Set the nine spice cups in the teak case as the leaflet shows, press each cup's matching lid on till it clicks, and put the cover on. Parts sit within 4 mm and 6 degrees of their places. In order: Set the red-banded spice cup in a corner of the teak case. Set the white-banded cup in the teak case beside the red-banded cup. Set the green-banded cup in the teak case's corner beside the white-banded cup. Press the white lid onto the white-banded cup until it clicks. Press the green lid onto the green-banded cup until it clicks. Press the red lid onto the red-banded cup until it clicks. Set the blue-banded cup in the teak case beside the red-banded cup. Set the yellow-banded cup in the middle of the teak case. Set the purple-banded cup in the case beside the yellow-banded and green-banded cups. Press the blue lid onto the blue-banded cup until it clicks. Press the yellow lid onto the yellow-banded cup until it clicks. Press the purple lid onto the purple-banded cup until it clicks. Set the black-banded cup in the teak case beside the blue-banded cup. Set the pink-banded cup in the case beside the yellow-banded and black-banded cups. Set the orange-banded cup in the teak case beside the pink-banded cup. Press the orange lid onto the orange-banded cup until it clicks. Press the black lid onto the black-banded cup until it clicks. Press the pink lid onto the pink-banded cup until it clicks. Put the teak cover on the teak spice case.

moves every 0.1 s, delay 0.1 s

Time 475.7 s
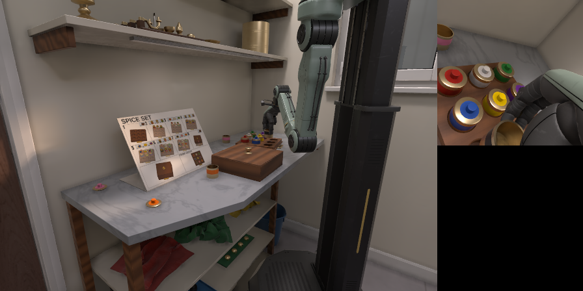C515 R573572591500600500490500600044t519523649i531586650m508587650r486552568e587561490

R499522500
R500520500
R500516500
R500513500
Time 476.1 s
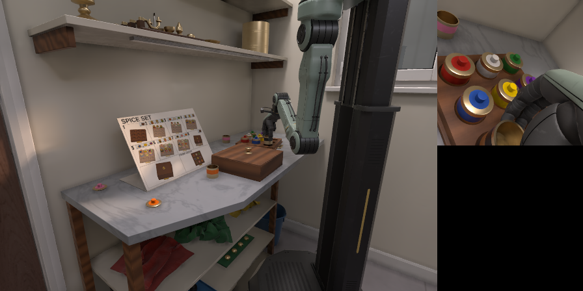C515 R573582591500600499490501600044t519523649i531586650m508587650r486552568e587561485

R500511499
R500509499
R500507500
R500504500
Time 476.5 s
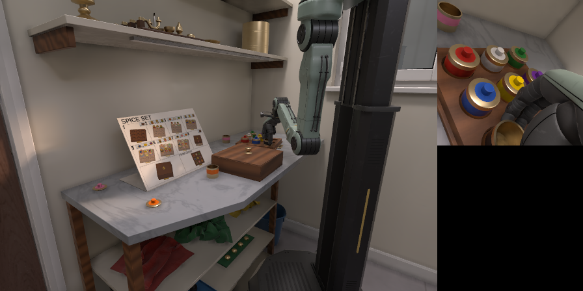C515 R573587591500600499490501600044t519523649i531586650m508587650r486552568e587561482

R500502500
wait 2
R500501500t500506500i500497500m500497500
Rt501500500i500500501m500499500
R500500500t500499500i500501500m500501500
R500497500
R500487500t500499500i500501500m500501500
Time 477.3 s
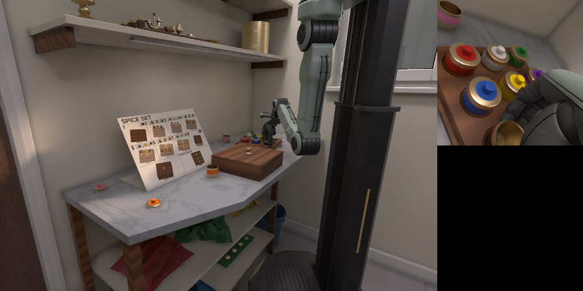C515 R573587591500600500490500600047t519522649i531587651m508588650r486552568e587561482

R499476501500499501500i500502500m500501500
R493474505500498501500t500495500i500505500m500505500r500500501
R486477510500498500500t500492500i500509500m500509500r500498505
R472480518500497500500t500490500i500512500m500511500r500499506
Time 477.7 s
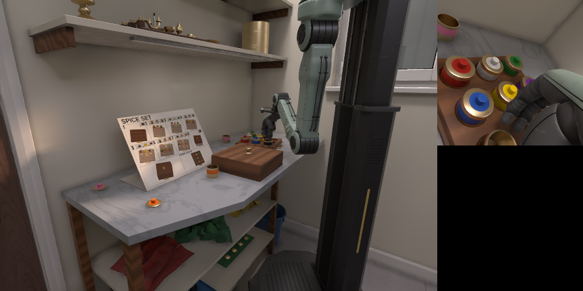C515 R572579592499600500489500599051t519520649i531589650m508590650r486552568e587561486

R459481526500495500500t500494500r500499506
R451484531499494500500r500499506
R448488533500494500500r500498505
R447493534500494500500r500498504
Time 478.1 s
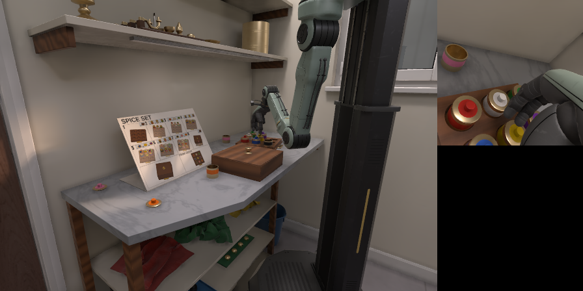C515 R555571603500600499482501598070t519511649i531601650m509601650r486550575e582559503

R446498534501494501500
R446502533501494501500
R447505533501494501500r500500501
R450510532501494501500
